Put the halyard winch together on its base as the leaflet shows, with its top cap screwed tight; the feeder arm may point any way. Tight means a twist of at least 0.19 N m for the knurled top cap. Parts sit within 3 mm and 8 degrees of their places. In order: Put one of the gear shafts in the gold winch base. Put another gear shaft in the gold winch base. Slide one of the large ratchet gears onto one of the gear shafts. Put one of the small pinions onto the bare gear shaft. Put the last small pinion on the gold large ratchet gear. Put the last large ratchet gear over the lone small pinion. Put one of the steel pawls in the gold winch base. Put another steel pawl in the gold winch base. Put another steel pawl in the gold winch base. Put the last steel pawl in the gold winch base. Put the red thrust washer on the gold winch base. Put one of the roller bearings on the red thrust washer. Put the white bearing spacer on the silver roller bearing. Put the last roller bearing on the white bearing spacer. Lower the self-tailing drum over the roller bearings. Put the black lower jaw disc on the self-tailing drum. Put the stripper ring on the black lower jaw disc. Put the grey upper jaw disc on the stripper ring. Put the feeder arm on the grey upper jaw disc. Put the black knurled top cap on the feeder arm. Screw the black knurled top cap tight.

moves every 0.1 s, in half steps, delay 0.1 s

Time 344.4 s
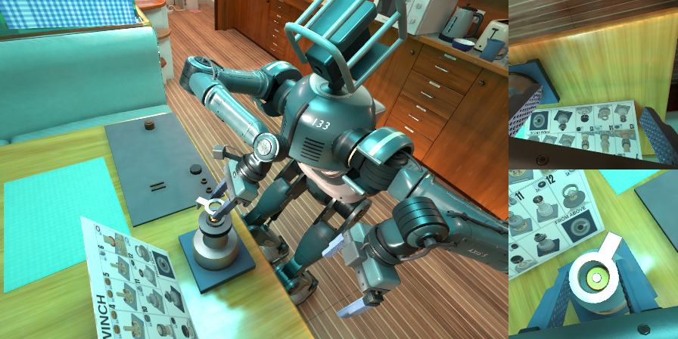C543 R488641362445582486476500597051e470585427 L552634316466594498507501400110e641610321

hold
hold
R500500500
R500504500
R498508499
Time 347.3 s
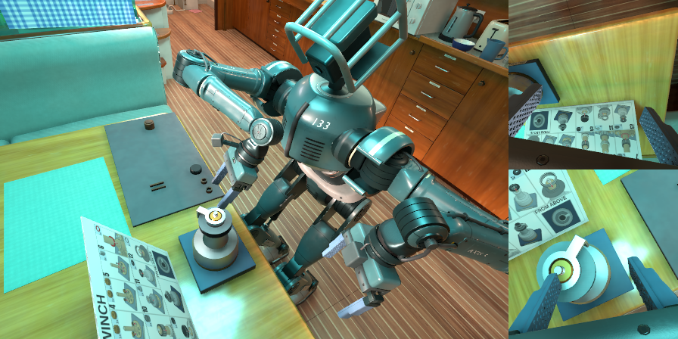C543 R488640377453587486471500596076e462585439 L552634316466594498507501400110e641610321

R455502624509490475500
R454506625511490476500
R454512623511488476500
R455518621511488476500e506540660
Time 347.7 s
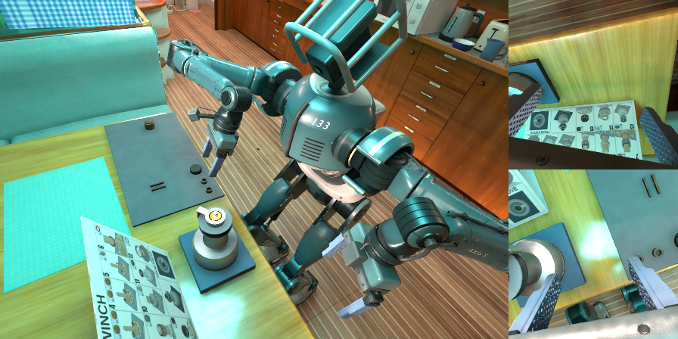C543 R478640403470595488464500593076e451591471 L552634316466594498507501400110e641610321

R454528623512490477500e523542658
R453536620511490479500
R454552614511490479500
R460568603511492481500
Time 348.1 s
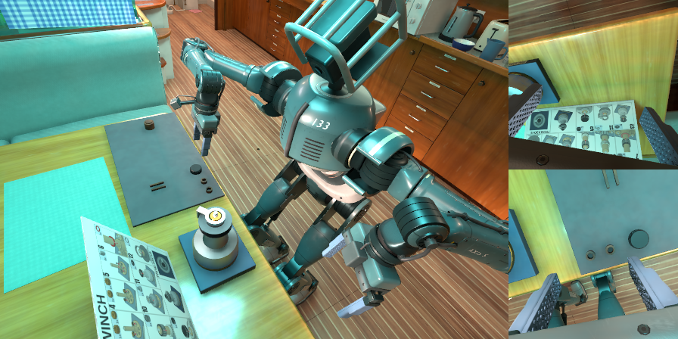C543 R468645429487599493456500590076e455600505 L552634316466594498507501400110e641610321

R467588582510494485500
R476606560507494490500
R486614534
R495610513
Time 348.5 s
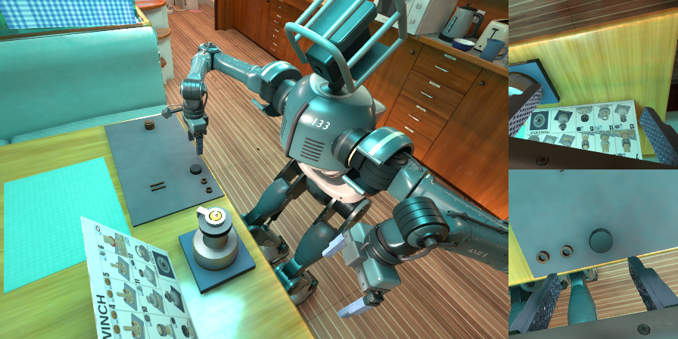C543 R461664447499600500451500587076e465610523 L552634316466594498507501400110e641610321

R499582502
R499552497500500500500
R500524500
R500506500
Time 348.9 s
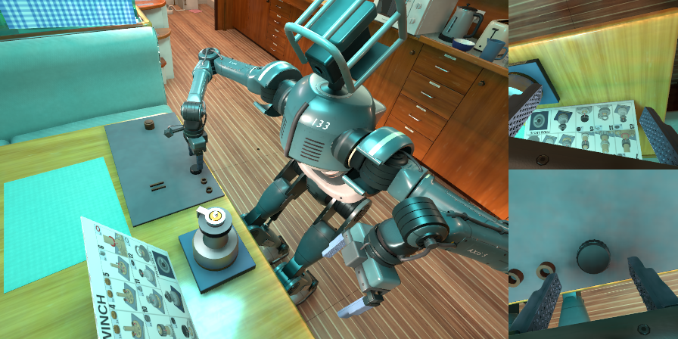C543 R460682449500600500451500587076e465614523 L552634316466594498507501400110e641610321

R500500500
hold
R500502500500500500482
R502510501e497496496
R502522501
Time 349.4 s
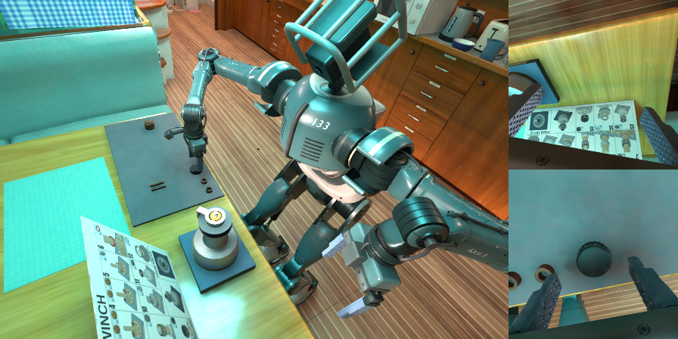C543 R460683449500600500451500587075e465615523 L552634316466594498507501400110e641610321

R502534501
R504540502
R502536501
R500528500
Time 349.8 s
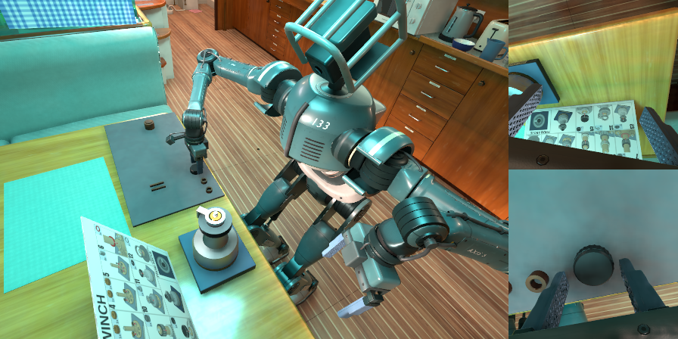C543 R461690449500600500451500587058e465616522 L552634316466594498507501400110e641610321

R500514500
R500504500500500500460
R500504500500500500460
R500506500500500500460
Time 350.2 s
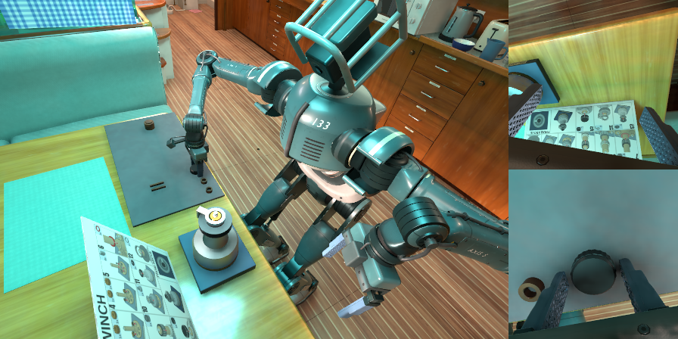C543 R461693449500600500451500587054e464616521 L552634316466594498507501400110e641610321

R500506500500500500460
R499506502500500500490
R499506502500500500490
R499506502500500500490
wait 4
R500488496500494500500
R500470487500486500500
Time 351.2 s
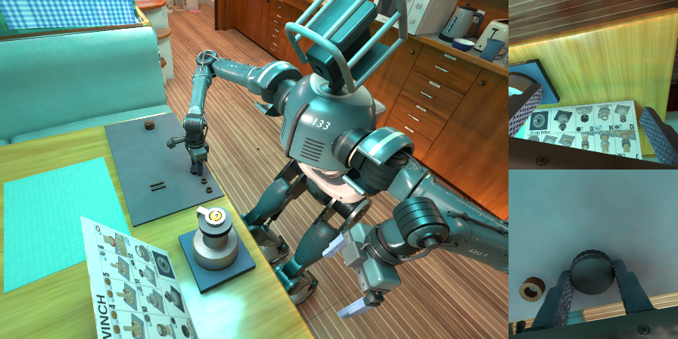C543 R461693449500600500450500587045e464616521 L552634316466594498507501400110e641610321

R496456466500466500500
R488452446500448500500
R474452431502436501500e459484437
R458454422502432501500e458478427
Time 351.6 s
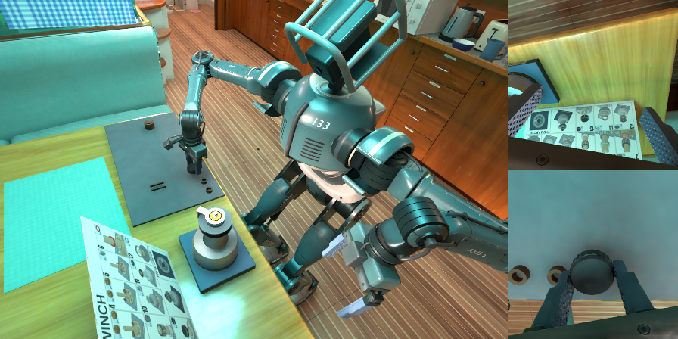C543 R459684440500600500427500568045e460615516 L552634316466594498507501400110e641610321

R443454417500432500500
R431456413498432499500
R422456410499430502500
R417458409499430502500
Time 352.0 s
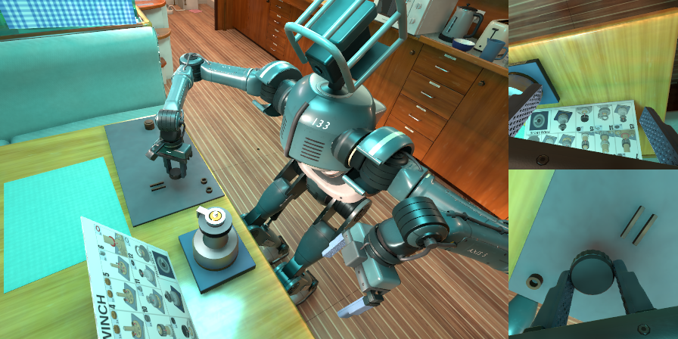C543 R446674422500600500403500523045e452611499 L552634316466594498507501400110e641610321

R420458409499430502500
R427460412499430502500
R437458415499430502500
R450460420501430503500
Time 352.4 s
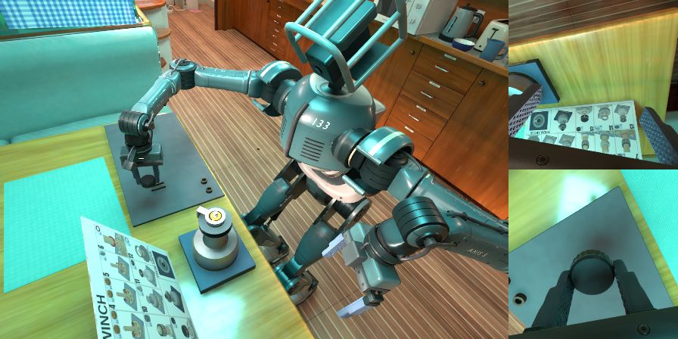C543 R429665402501600500404501471045e448609478 L552634316466594498507500400110e641610321

R468462425501430503500
R487462432499430502500
R510462439499430502500
R530464446499430502500
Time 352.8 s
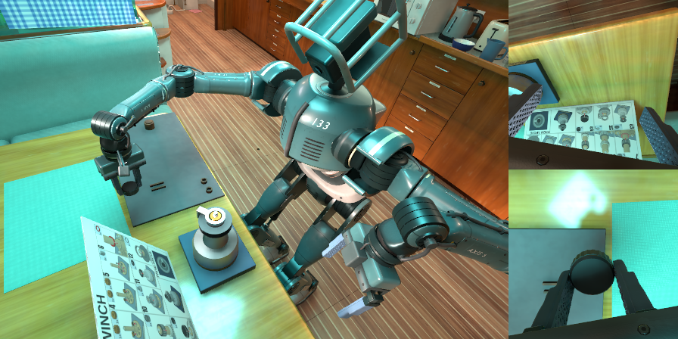C543 R424657387500600500432500427045e450605459 L552634316466594498507501400110e641610321

R551464453501430503500
R570466459502430501500
R588466464500430500500
R600466468501430498500e511476481
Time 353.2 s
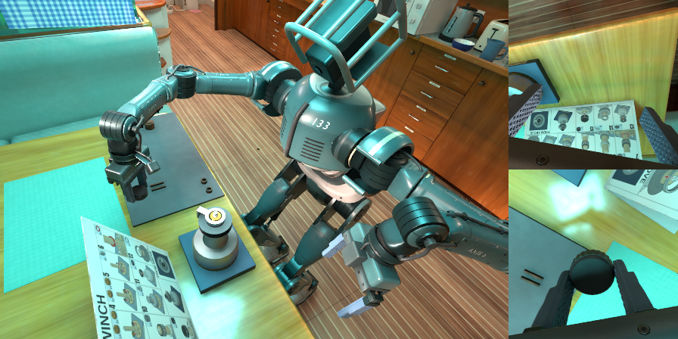C543 R437649377499600500478500402045e452602451 L552634316466594498507501400110e641610321

R609468471501430498500
R616468472500432500500
R616470472500432500500
R609472471501432498500
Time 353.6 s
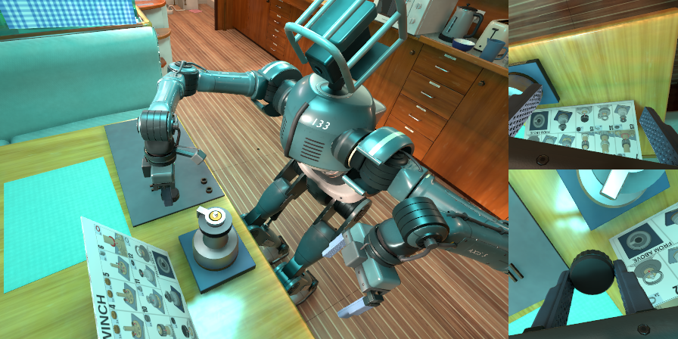C543 R461642370499600500530500404045e455597446 L552634316466594498507501400110e641610321

R600476468501430498500
R586478463500432500500
R568482459500434500500
R547490460500440500500
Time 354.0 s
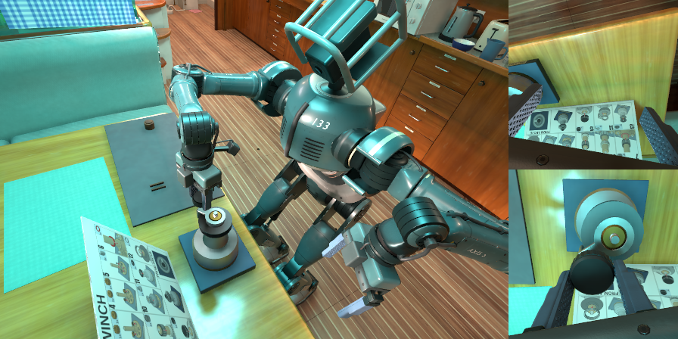C543 R481637363500600500573500432045e460595436 L552634316466594498507501400110e641610321

R527506467500456500500
R511516479500474500500
R503512490500488500500
hold
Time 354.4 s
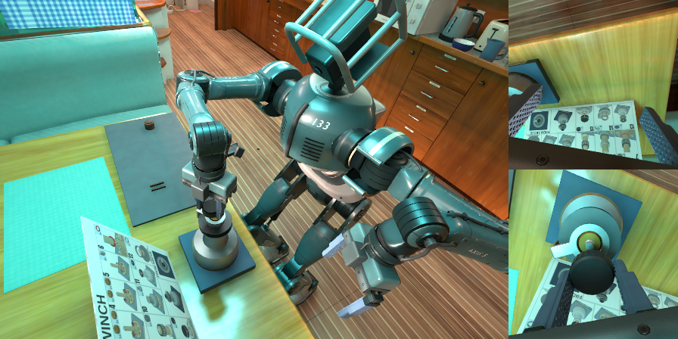C543 R486638357500600500590500456045e465595428 L552634316466594498507501400110e641610321

hold
R503504504
R506508510
R508512518
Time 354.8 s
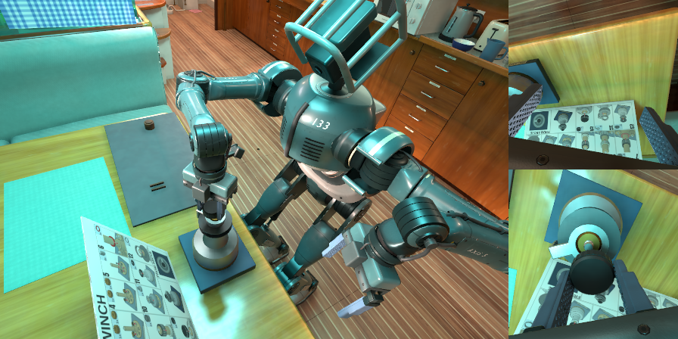C543 R487639357500600500590500456045e465595428 L552634316466594498507501400110e641610321

R512512525
R510514519
R506512510
hold
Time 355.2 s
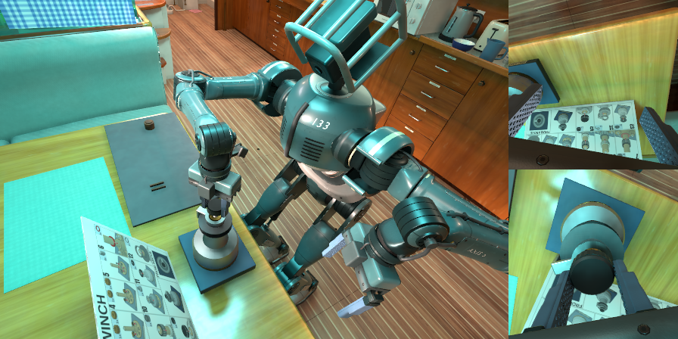C543 R489641362500600500590500456045e463597431 L552634316466594498507501400110e641610321

R500502500
hold
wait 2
R500504500
R500508500
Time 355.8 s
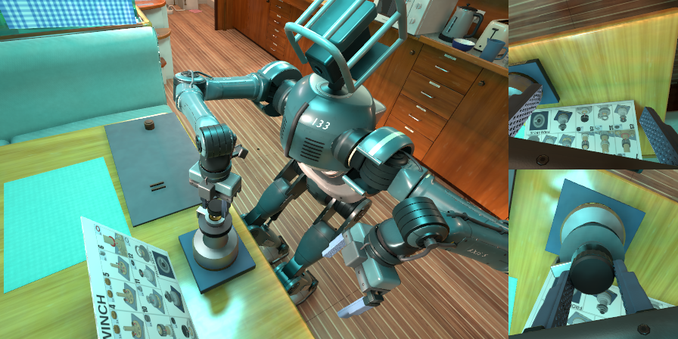C543 R489642362500600500590500456045e462597431 L552634316466594498507501400110e641610321

R499510502
R499510502
R500510500
R500510500
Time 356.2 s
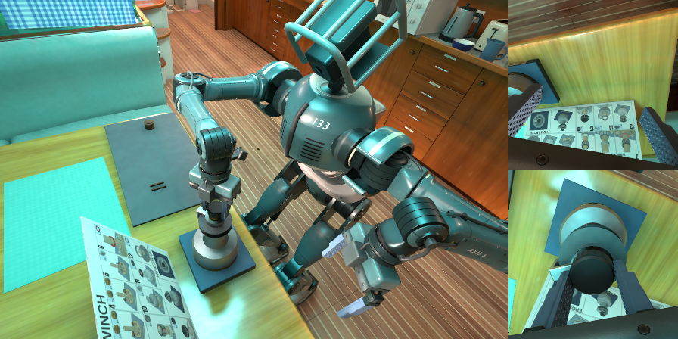C543 R489644362500600500590500456045e462598432 L552634316466594498507501400110e641610321

R500510500
R500514500
R500500500
hold
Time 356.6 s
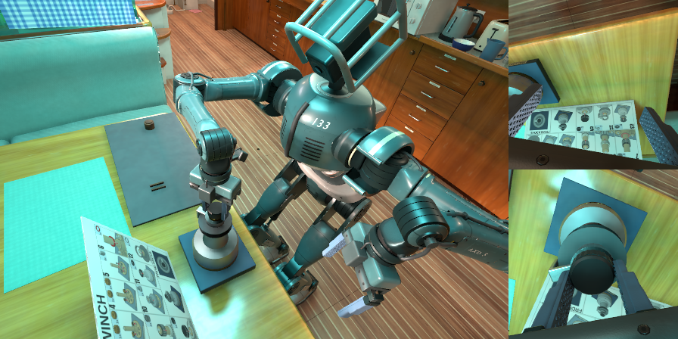C543 R489645362500600500590500456045e462599432 L552634316466594498507501400110e641610321

hold
hold
hold
hold
R500500500500510500500
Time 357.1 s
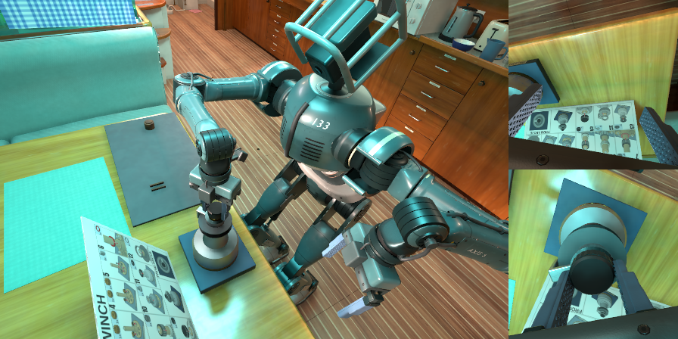C543 R489645362500600500590500456045e462599432 L552634316466594498507501400110e641610321

R500502500500546500500
R501502498500578500500
R501502498498590499500
R499504497498592499500
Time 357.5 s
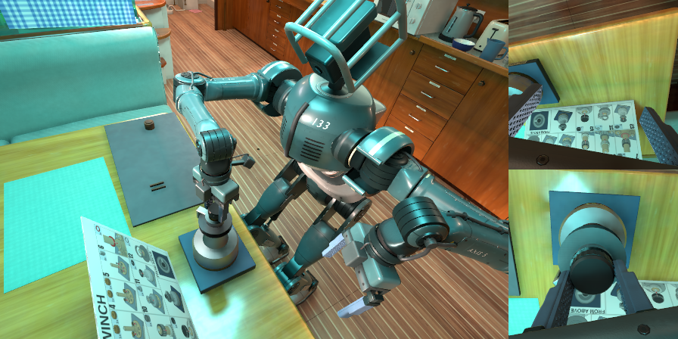C543 R489645362500600500566500425045e462598431 L552634316466594498507501400110e641610321

R499504497500594500500
R501504498501594498500
R501504498498592499500
R498504499498592499500
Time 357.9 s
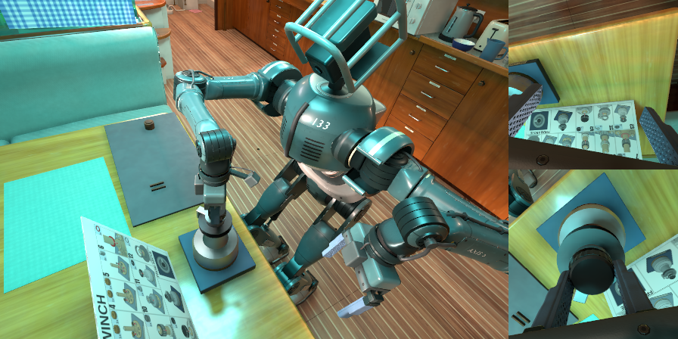C543 R489645361500600500502500400045e463597431 L552634316466594498507501400110e641610321

R498504499500592500500
R498502499500594500500
R499502497498594499500
R498504499498594499500
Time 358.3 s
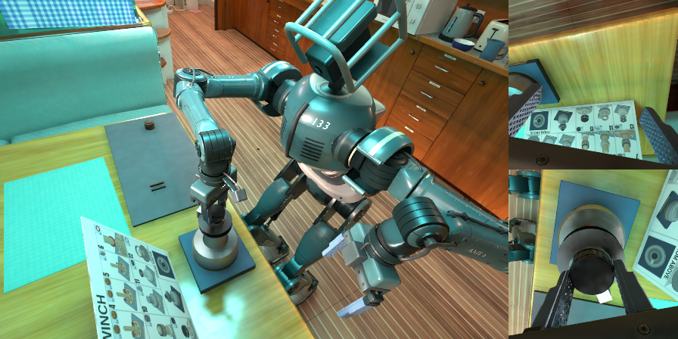C543 R488645361500600500437500422045e463595432 L552634316466594498507501400110e641610321

R498502499500592500500
R498502499500592500500
R498504499498594499500
R499502502498594499500
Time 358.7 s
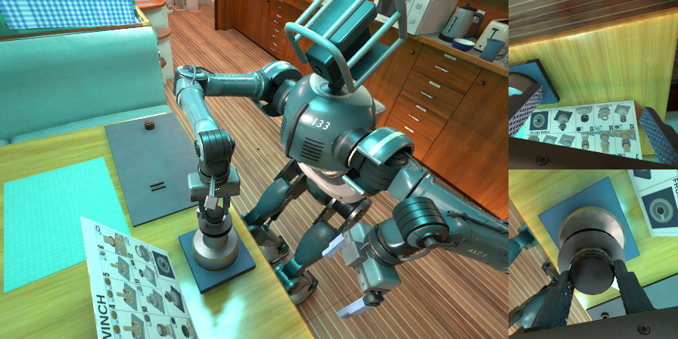C543 R488645361500600500402500480045e463594432 L552634316466594498507501400110e641610321

R499504502500594500500
R499504502500592500500
R500502500500592500500
R499502502500594500500
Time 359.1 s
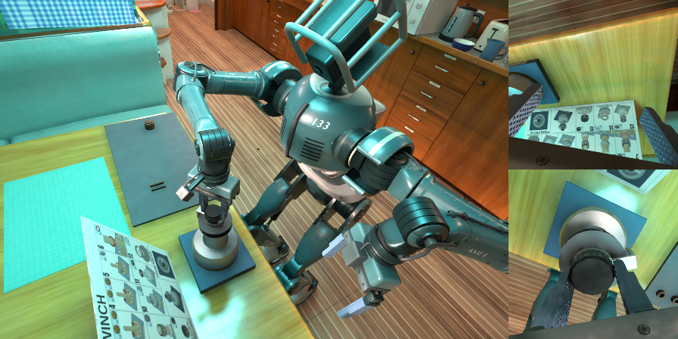C543 R488645362500600500412500548045e463591433 L552634316466594498507501400110e641610321

R500502500498594499500
R499502502498594499500
R499502502501594498500
R502502501501592498500
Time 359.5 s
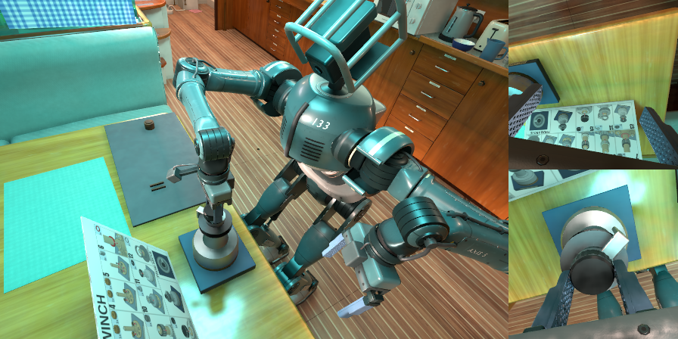C543 R488645362500600500464500593045e464589433 L552634316466594498507501400110e641610321

R502502501500592500500
R502502501500592500500
R502504501498592499500
R502504501498594499500
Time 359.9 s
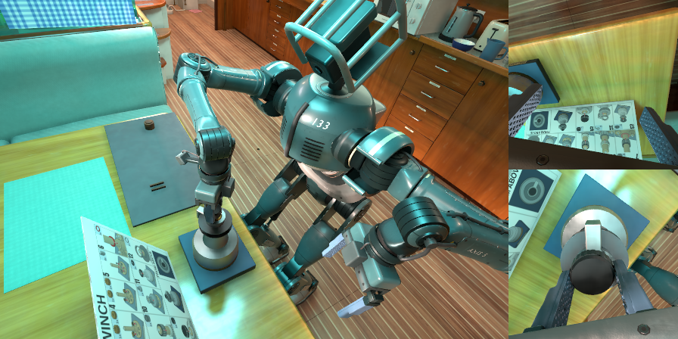C543 R488645362500600500532500595045e465586434 L552634316466594498507501400110e641610321

R503504499501594498500
R501502498501594498500
R522500494498586495500
R525496488496582498500
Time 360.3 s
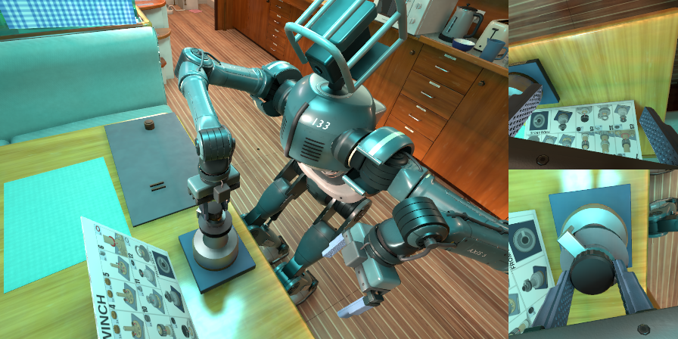C543 R489645362501600500585499552045e466583434 L552634316466594498507501400110e641610321

R496504500501592503500
R476502503498582504500
R476502503497546501500
hold
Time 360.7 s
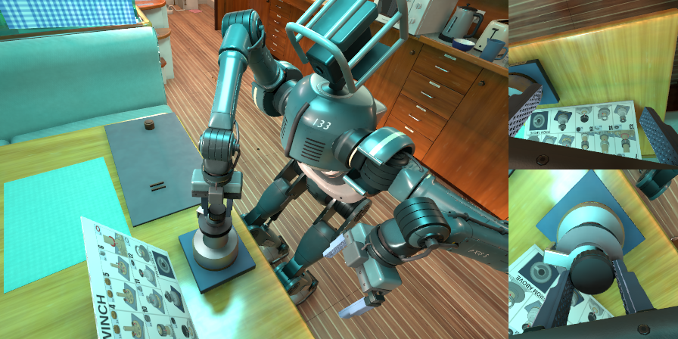C543 R489645362499600500600501498045e497555429 L553634316466594498507501400110e641610321

hold
R500500500500500500500
R502498501
R502494501e513496498
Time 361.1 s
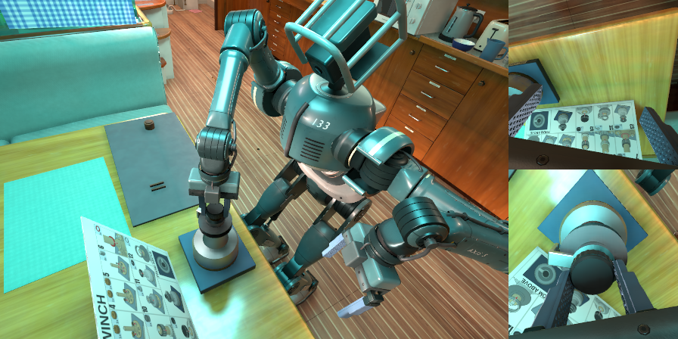C543 R488645362500600499600500496045e499555428 L552634316466594498507501400110e641610321

R503494499502498501500
R501498498
R500500500500500500500
hold
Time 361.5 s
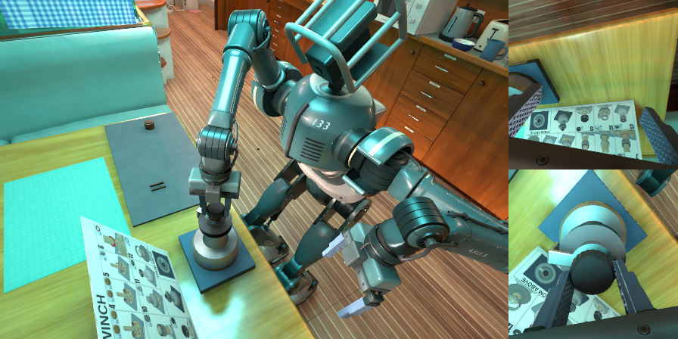C543 R489645362500600500600500497045e501554428 L552634316466594498507501400110e641610321

R500500500500498500500
R500498500500488500500
R502498501500474500500e476504507
R502498501500452500500
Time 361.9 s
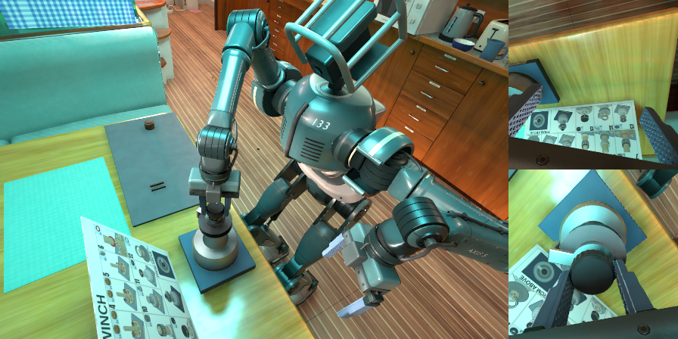C543 R489644362500600500600500503045e500554428 L552634316466594498507501400110e641610321

R500498500500430500500
R502496501500408500500
R504496502502392501500e439528517
R503498504501386503500
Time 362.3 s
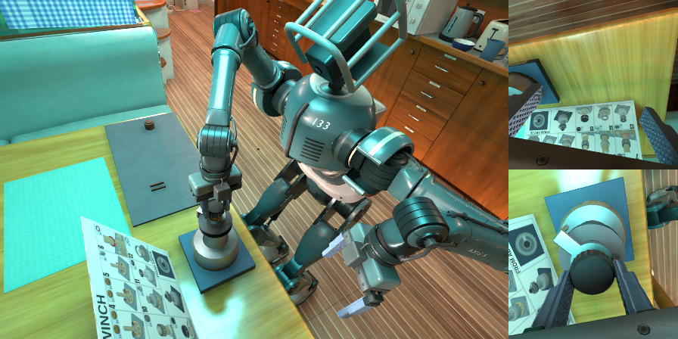C543 R489643362500600500582500558045e492556431 L552634316466594498507501400110e641610321

R499500502499386502500
R501500503502386501500
R501502503502384501500
R498502504499384502500
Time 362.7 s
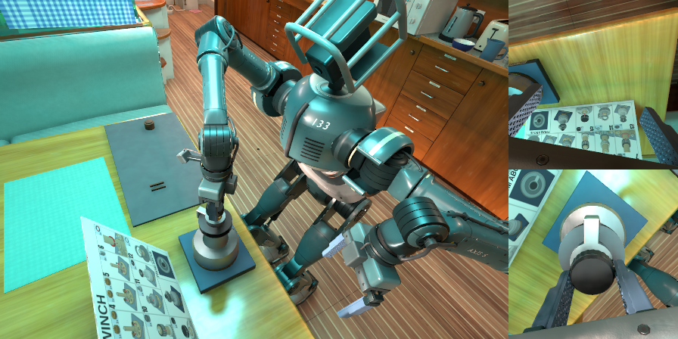C543 R490643363500600500509500600045e481563433 L552634316466594498507501400110e641610321

R498500504499384502500
R500500504500384500500
R499502502502384501500
R497502501501384503500
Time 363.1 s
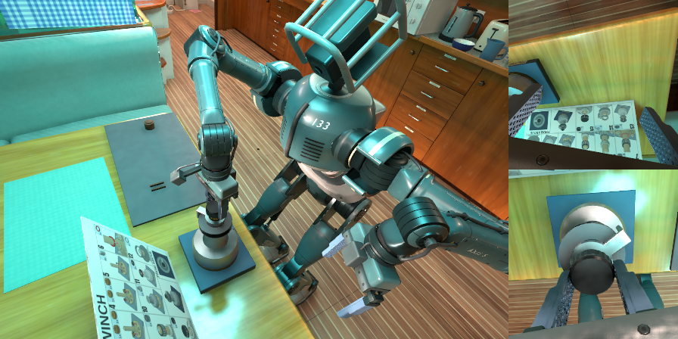C543 R489643363501600500429501571045e474569435 L552634316466594498507501400110e641610321

R497500501499384502500
R497500501500384500500e482524504
R497500501500384500500
R498500499500384500500
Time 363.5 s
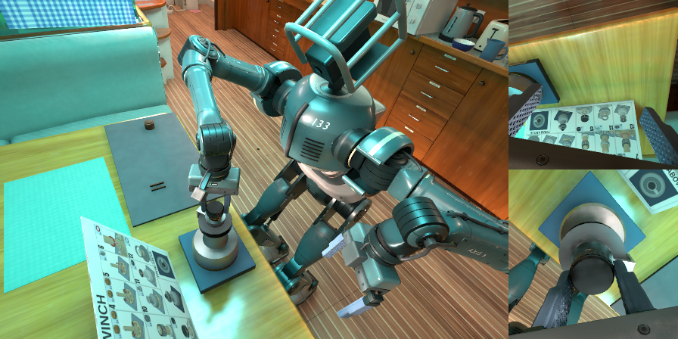C543 R489643363500600500400500491045e469575435 L552634316466594498507501400110e641610321

R496500500501384503500
R496500498501384503500
R497502496500384500500e493518496
R497502496500384500500
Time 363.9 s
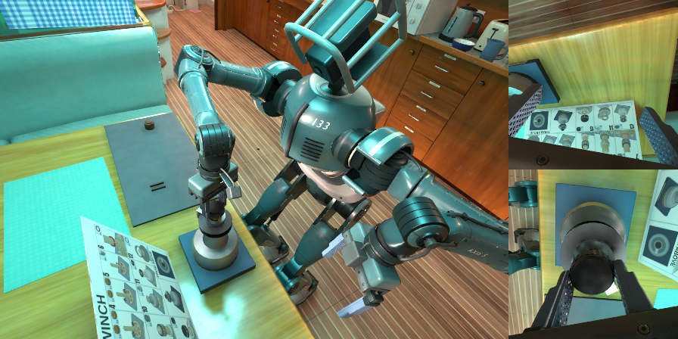C543 R488643363500600500443500418045e466581435 L552634316466594498507501400110e641610321

R499500497500384500500
R499500497501382503500
R500500496499384502500
R502500496500394500500
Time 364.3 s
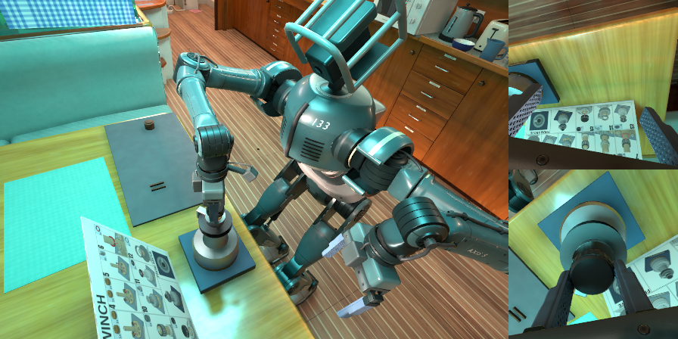C543 R488643362500600500526500403045e464586434 L552634316466594498507501400110e641610321

R501500498502406501500
R503500499502424501500
R501500498500446500500
R501500498500472500500
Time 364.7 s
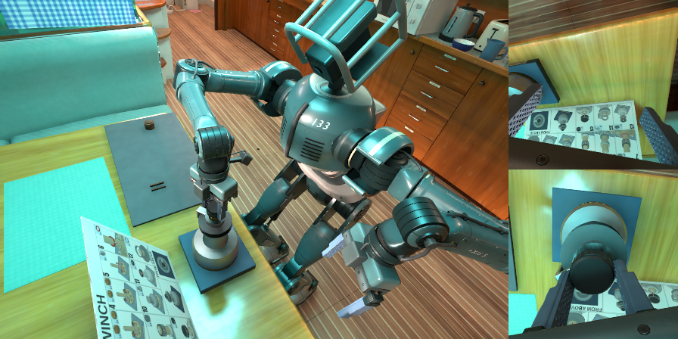C543 R488643362500600500578500438045e463590433 L552634316466594498507501400110e641610321

R500500500
hold
hold
R498502499
R499504497
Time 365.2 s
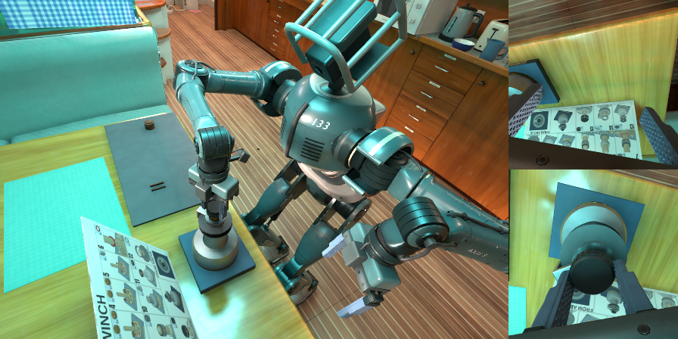C543 R488643362500600500583500444045e463590433 L552634316466594498507501400110e641610321

R500508496
R501510498
R500512500
R500512500e499500502
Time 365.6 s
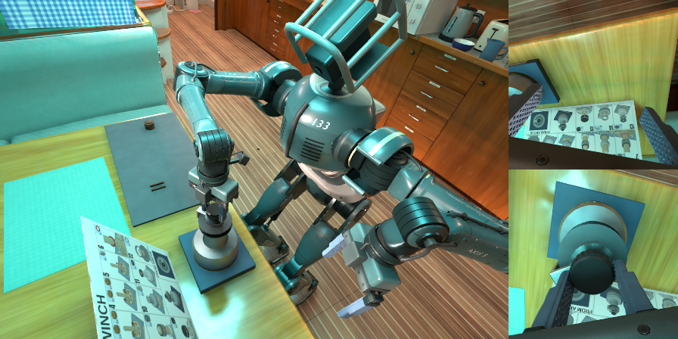C543 R488645361500600500583500444045e463591432 L552634316466594498507501400110e641610321

R498510499499500502500e499500502
R498512499e499502502
R500500500500500500500
hold
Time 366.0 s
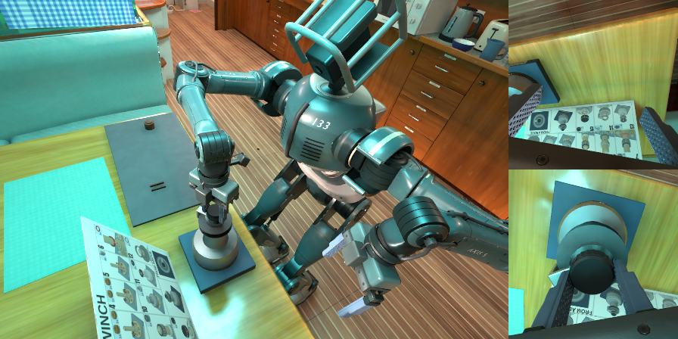C543 R488646361500600500583500444045e463591433 L552634316466594498507501400110e641610321

hold
R498500499
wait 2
R498500499500502500500
R497502501500532500500
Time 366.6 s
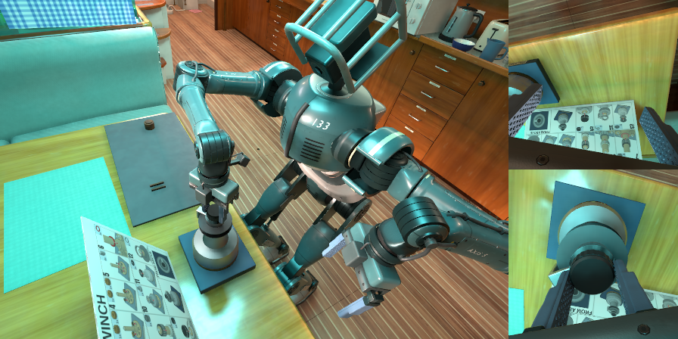C543 R488646361500600500583500444045e464591433 L552634316466594498507501400110e640610321

R497502501498570499500
R497504501498590499500
R497504501498594499500
R497504501498594499500
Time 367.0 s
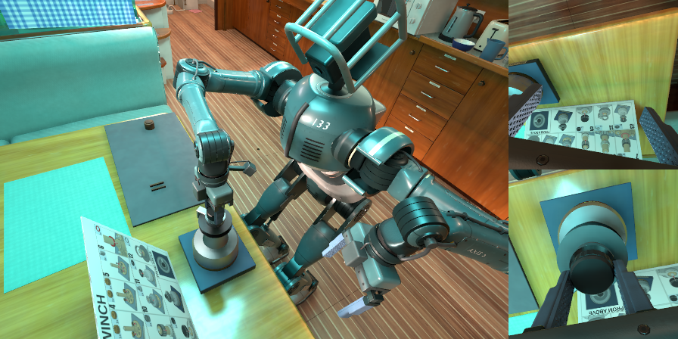C543 R488646362500600500545500411045e464590433 L552634316466594498507501400110e640610321

R499502502498594499500
R500504500498594499500
R500504500498596499500
R500502500498594499500
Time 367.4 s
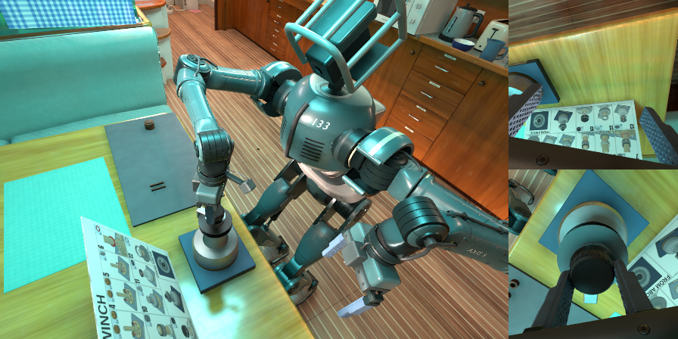C543 R488646363500600501477500403045e464587434 L552634316466594498507501400110e640610321

R501502498498596499500
R501502498496596498500
R501504498496594498500
R500502496498594499500
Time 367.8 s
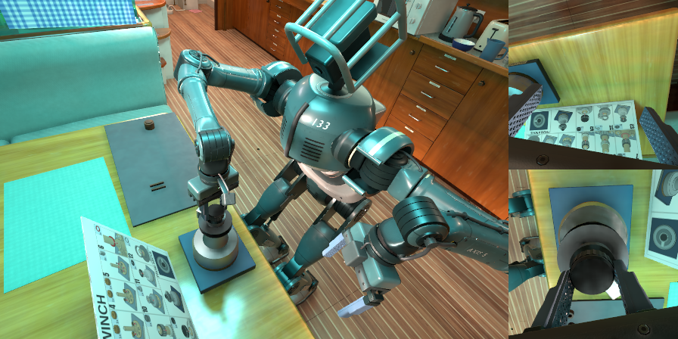C543 R488646363500600500419501442045e465584434 L552634316466594498507501400110e640610321

R500502496498594499500
R500502496497596501500
R500502496498596499500
R499504493498596499500
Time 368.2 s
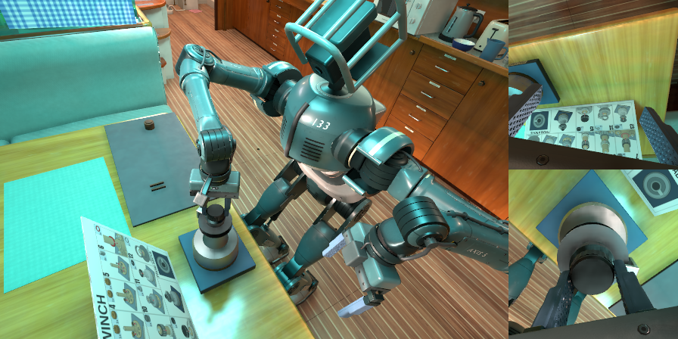C543 R489646363500600500400500508045e466581434 L552634316466594498507501400110e640610321

R499502493498594499500
R499502493498594499500
R498502492498594499500
R498502492498596499500
